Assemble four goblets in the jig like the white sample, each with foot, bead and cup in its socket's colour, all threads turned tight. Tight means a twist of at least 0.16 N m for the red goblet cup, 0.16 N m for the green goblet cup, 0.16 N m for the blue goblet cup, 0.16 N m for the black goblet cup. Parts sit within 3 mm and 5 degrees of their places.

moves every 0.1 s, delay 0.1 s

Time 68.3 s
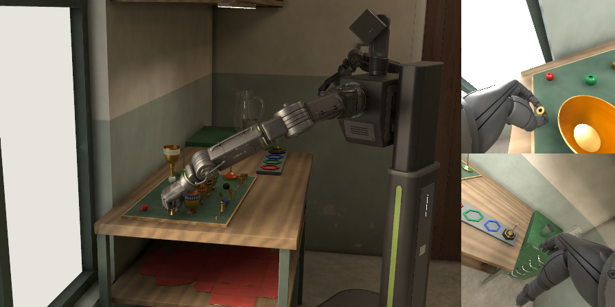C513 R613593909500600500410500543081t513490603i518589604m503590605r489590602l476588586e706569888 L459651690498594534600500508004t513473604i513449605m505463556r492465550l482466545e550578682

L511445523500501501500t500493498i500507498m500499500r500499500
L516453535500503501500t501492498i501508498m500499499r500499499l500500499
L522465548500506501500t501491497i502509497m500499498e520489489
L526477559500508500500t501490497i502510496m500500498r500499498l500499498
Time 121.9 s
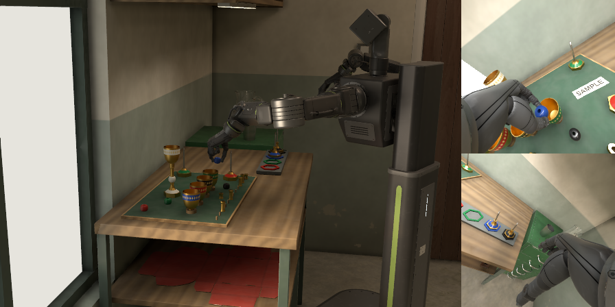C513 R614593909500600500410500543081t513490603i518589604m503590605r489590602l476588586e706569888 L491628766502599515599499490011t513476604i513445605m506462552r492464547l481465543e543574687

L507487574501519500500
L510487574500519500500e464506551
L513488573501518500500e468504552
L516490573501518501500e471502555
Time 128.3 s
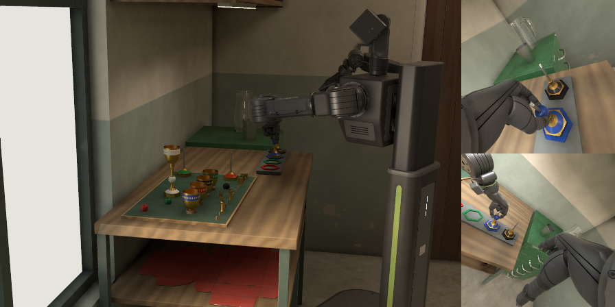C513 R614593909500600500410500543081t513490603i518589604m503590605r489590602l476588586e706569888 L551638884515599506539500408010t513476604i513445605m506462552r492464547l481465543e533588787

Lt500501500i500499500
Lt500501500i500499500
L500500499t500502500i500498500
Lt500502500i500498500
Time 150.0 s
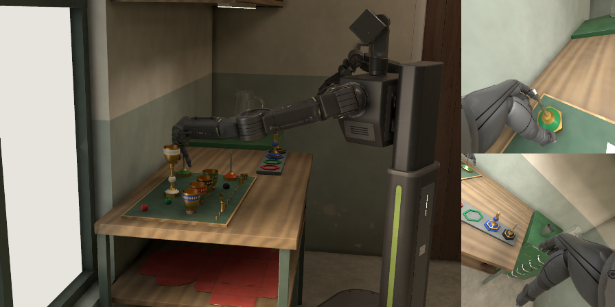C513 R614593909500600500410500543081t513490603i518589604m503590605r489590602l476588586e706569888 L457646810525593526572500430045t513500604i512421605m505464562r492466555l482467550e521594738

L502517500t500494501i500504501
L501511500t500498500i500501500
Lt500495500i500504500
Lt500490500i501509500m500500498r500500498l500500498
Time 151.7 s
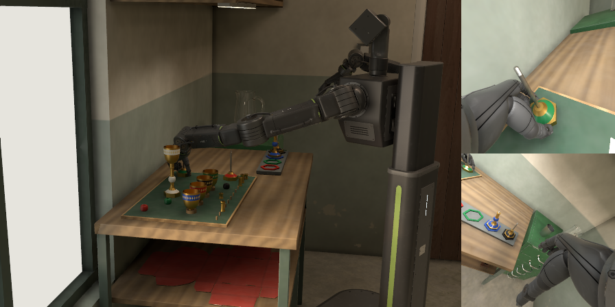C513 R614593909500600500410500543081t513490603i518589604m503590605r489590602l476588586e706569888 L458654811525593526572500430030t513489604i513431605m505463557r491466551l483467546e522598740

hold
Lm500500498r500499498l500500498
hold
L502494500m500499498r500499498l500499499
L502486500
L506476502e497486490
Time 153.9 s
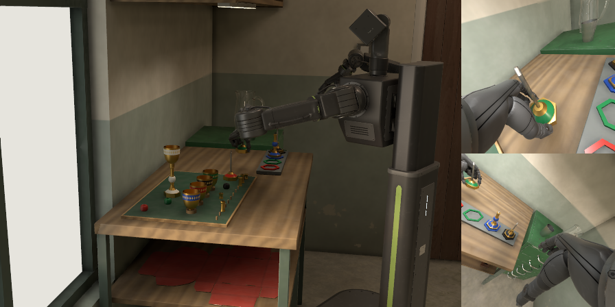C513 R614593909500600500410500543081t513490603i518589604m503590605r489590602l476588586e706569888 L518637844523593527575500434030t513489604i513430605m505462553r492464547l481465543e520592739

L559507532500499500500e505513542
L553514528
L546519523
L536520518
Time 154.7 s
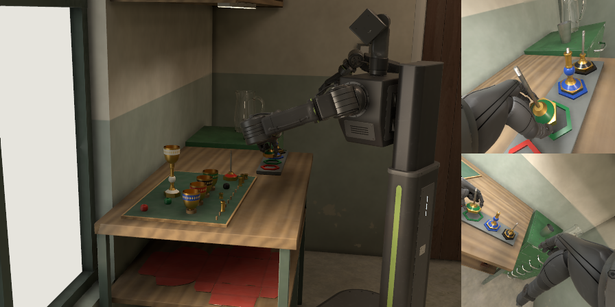C513 R614593909500600500410500543081t513490603i518589604m503590605r489590602l476588586e706569888 L545646858523593527576500435030t513489604i513430605m505462553r492464547l481465543e525601759

hold
L501500499
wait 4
L500499498500499500500
hold
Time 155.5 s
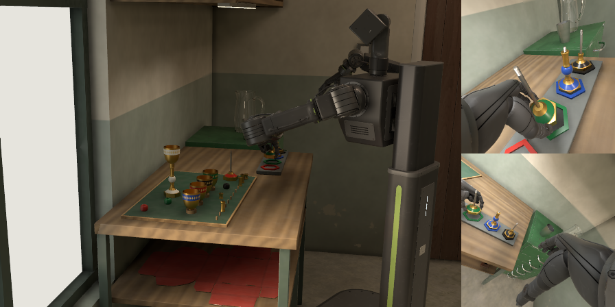C513 R614593909500600500410500543081t513490603i518589604m503590605r489590602l476588586e706569888 L546646859523593527576500435030t513489604i513430605m505462553r492464547l481465543e525602760

L500499499
L503503502
L505507505
L506510505
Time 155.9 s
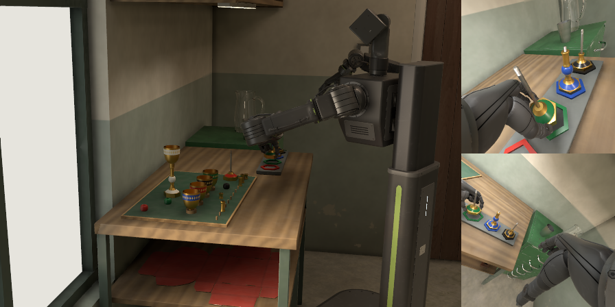C513 R614593909500600500410500543081t513490603i518589604m503590605r489590602l476588586e706569888 L546647859523593527577500436030t513489604i513430605m505462553r492464547l481465543e526602761

L505510504
L503508502501499500500
L502506501
L500504499
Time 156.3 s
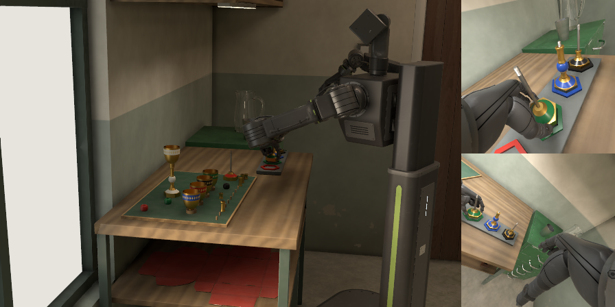C513 R614593909500600500410500543081t513490603i518589604m503590605r489590602l476588586e706569888 L547650861523593527577500436030t513489604i513430605m505462553r492464547l481465543e527605762

L500502499
L500501498
L500501499
L500501499
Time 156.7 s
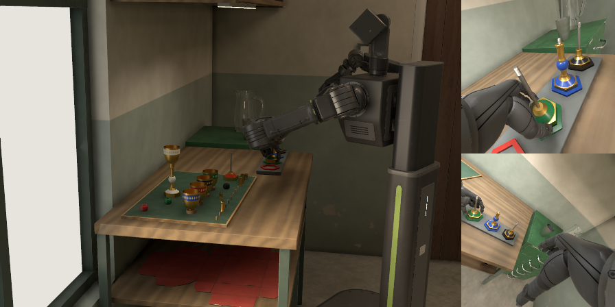C513 R614593909500600500410500543081t513490603i518589604m503590605r489590602l476588586e706569888 L547651861523593528577500436030t513489604i513430605m505462553r492464547l481465543e527606763

hold
hold
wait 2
Lt501487499i501513499
Lt500499500i500501500
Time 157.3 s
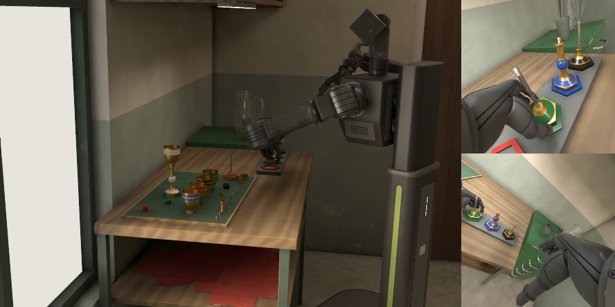C513 R614593909500600500410500543081t513490603i518589604m503590605r489590602l476588586e706569888 L547652861523593528577500436031t513489604i513430605m505462553r492464547l481465543e528606763

Lt500501500i500499500
Lt500501500i500498500
Lt500501500i500498500
Lt500502500i500498500
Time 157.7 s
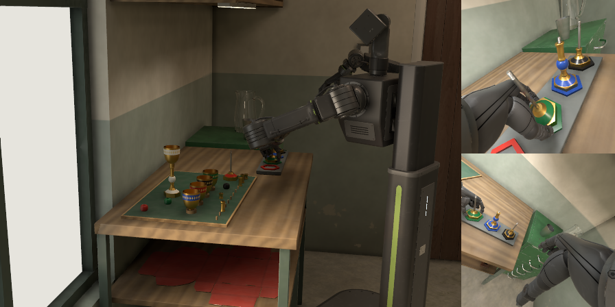C513 R614593909500600500410500543081t513490603i518589604m503590605r489590602l476588586e706569888 L547652861523593528577500436034t513492604i513428605m505462553r492464547l481465543e528606763

Lt500507500i500495500m500501503r500501502l500500501
Lt500506500i500497500m500500505r500501505l501502505
Lt500503500m500500505r500501505l500501504
Lm500500505r500500503l500501502
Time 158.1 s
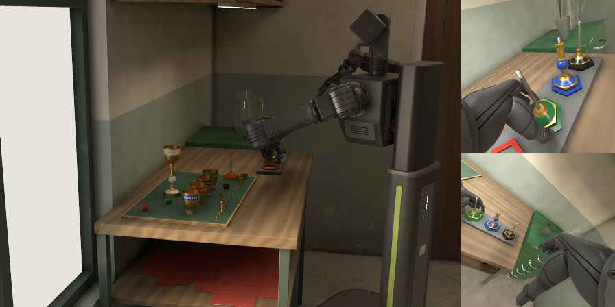C513 R614593909500600500410500543081t513490603i518589604m503590605r489590602l476588586e706569888 L547652861523593528577500436042t513497605i513424605m505462556r492466551l482466546e528606763

Lm500501504r500500502l501501502
Lm500501504r500500502l501501502
Ll500500503
Lr500500502l500500501
Ll500500501
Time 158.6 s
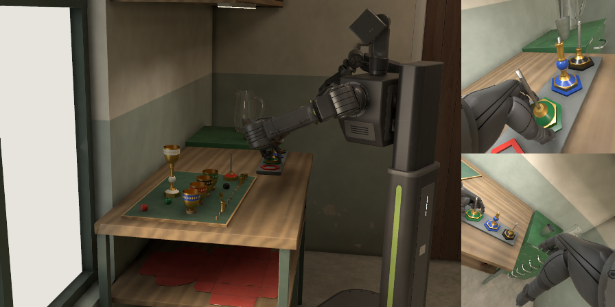C513 R614593909500600500410500543081t513490603i518589604m503590605r489590602l476588586e706569888 L547652861523593528577500436041t513497605i513424605m505463562r492466554l482468548e528606763

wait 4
L500500498
hold
hold
hold
L498491496e496492498
L494482492
L487469486
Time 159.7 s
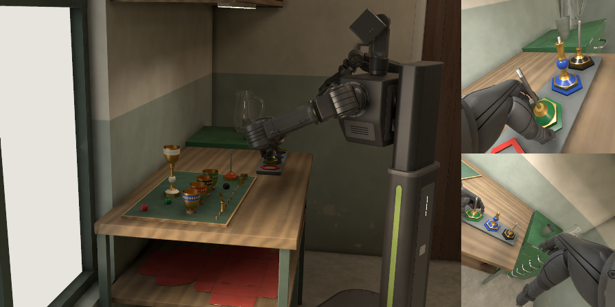C513 R614593909500600500410500543081t513490603i518589604m503590605r489590602l476588586e706569888 L547652861523593528577500436041t513497605i513424605m505463562r492466555l482467550e527606762

L479463479500499500500t500498500i500502500
L468462470500495500500t500492500i500508500
L459467462500491500500t500489500i500512500e487477461
L453472456499487500500t500489500i500512500e489478455
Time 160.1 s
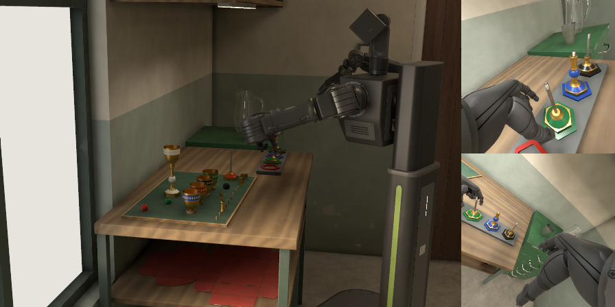C513 R614593909500600500410500543081t513490603i518589604m503590605r489590602l476588586e706569888 L541641855522593528578500438037t513495605i513427605m505463562r492466555l482467550e524599756

L451477452499485500500t500491500i500511500e492480452
L451480448499484500500t500492500i500505500e496482450
L453482445499483500500t500501500i500503500e499482449
L455482443500483500500t501493498i501511497m500500499r500500499l500500499
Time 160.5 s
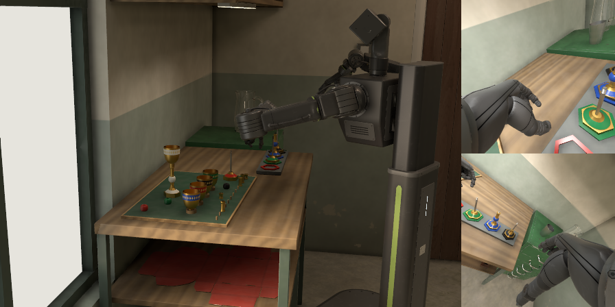C513 R614593909500600500410500543081t513490603i518589604m503590605r489590602l476588586e706569888 L526633841518593531587500450018t513482605i513441606m505463562r492466555l482467550e521593741

L458482442500483500500t500497500i500501500m500500501r500501500l501500500
L461482440500483500500t500493499i500505499m500500499
L464483438499483500500t499501501i499495501m500500501r500500501l500500501
L467483436499483500500
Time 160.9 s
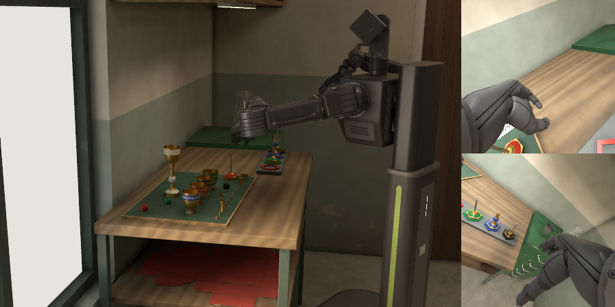C513 R614593909500600500410500543081t513490603i518589604m503590605r489590602l476588586e706569888 L512628824512593534594500467011t513478604i513445605m505464562r492466555l483468550e522588725

L470484435499483500500
L474489433499483500500i500499500
L478496431499483500500
L482504430499483500500m500500499
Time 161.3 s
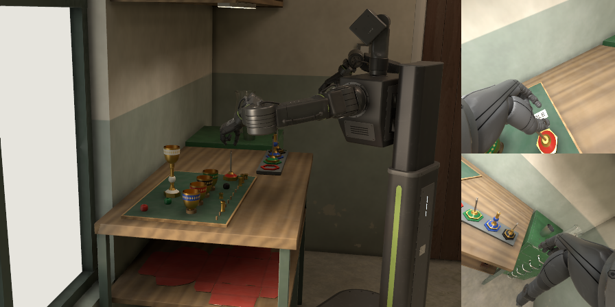C513 R614593909500600500410500543081t513490603i518589604m503590605r489590602l476588586e706569888 L501623803506593535599500485014t512479605i513442605m505463563r492466556l482467550e528582708

L485510429499483500500
L489513429500483500500
L493514428500483500500
L497514428499483500500
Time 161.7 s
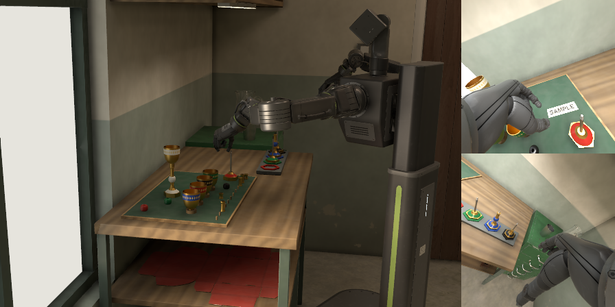C513 R614593909500600500410500543081t513490603i518589604m503590605r489590602l476588586e706569888 L496625781499594535600500503014t512480605i513443605m505463562r492466556l482467550e538576693

L500514428499483500500
L503514429499483500500e541478470
L505516430499484500500e540480475
L507519436499486500500e535484481
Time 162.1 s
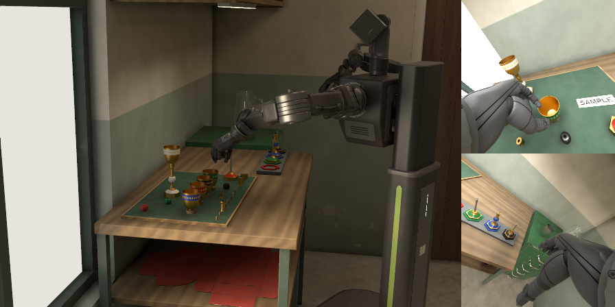C513 R614593909500600500410500543081t513490603i518589604m503590605r489590602l476588586e706569888 L494630759492594534598500522014t512480605i513443605m505463562r492466556l482467550e550568682

L508525444499489500500e529488485
L507531457
L506536469
L505535479
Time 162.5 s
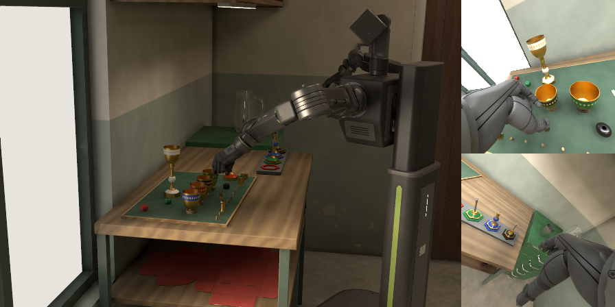C513 R614593909500600500410500543081t513490603i518589604m503590605r489590602l476588586e706569888 L496637740488594532594500535014t512480605i513443605m505463562r492466556l482467550e560564676

L504529486
L503518491
hold
hold
